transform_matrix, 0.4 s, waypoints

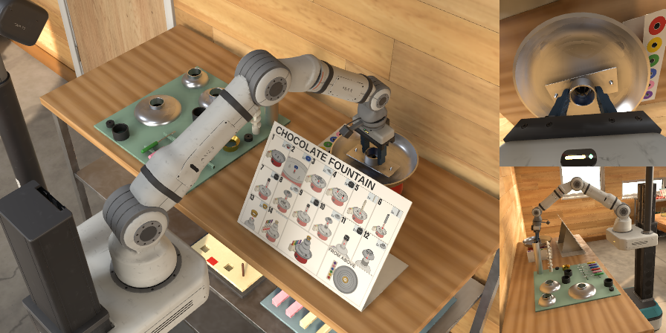R 736 -138 119, 14 -2 -99, 15 99 0, 49. Base. Camera -453 -906 1384, 50 53 -68, 71 -71 -3
matrix: -0.979 0.146 0.140 0.736 0.145 0.989 -0.019 -0.138 -0.141 0.002 -0.990 0.119; gripper: 0.049
base: 0.000 0.000 0.000

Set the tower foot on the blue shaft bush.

matrix: -0.979 0.146 0.141 0.736 0.145 0.989 -0.016 -0.138 -0.141 0.005 -0.990 0.117; gripper: 0.061
